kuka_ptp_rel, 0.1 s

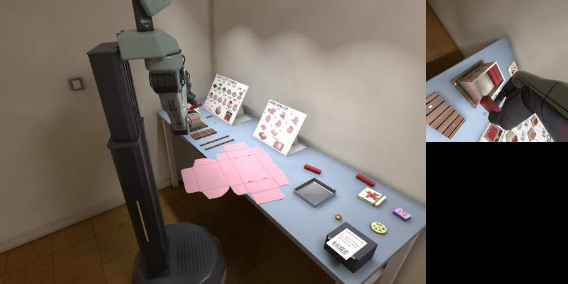R joints -83 30 106 -11 -105 -49, 217 581 190, 57 -7 -82, -34 88 -32, 8, tips 20 36 149, 21 74 150, 8 53 78, -14 51 69. Torso joints 628. Base. Camera 134 -1024 824, 10 86 -50, 99 -15 -5

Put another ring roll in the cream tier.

PTP_REL {A1 -0.61, A2 0.23, A3 -0.97, A4 -0.96, A5 0.26, A6 0.56}
GRIP(0.0)
